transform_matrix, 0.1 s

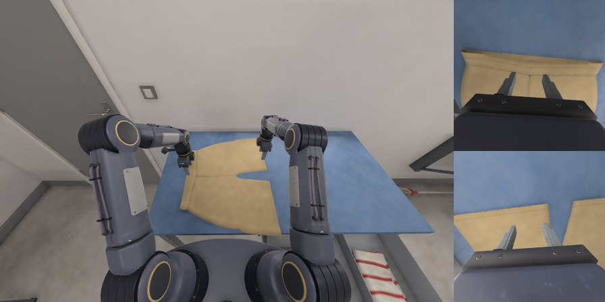R 628 -213 281, -5 0 -100, -100 0 5, 56. L 530 202 282, -5 0 -100, 100 -1 -5, 56. Base. Camera 54 -1 959, 66 -1 -75, -1 -100 0
right matrix: -0.002 -0.999 -0.049 0.628 -1.000 0.002 0.003 -0.213 -0.003 0.049 -0.999 0.281; gripper: 0.056
left matrix: 0.008 0.999 -0.053 0.530 1.000 -0.008 -0.004 0.202 -0.004 -0.052 -0.999 0.282; gripper: 0.056
base: 0.000 0.000 0.000

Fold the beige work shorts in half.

right matrix: -0.002 -0.999 -0.048 0.627 -1.000 0.002 0.003 -0.213 -0.003 0.048 -0.999 0.283
left matrix: 0.008 0.999 -0.051 0.529 1.000 -0.008 -0.004 0.202 -0.004 -0.051 -0.999 0.283
base: 0.054 -0.001 -0.002
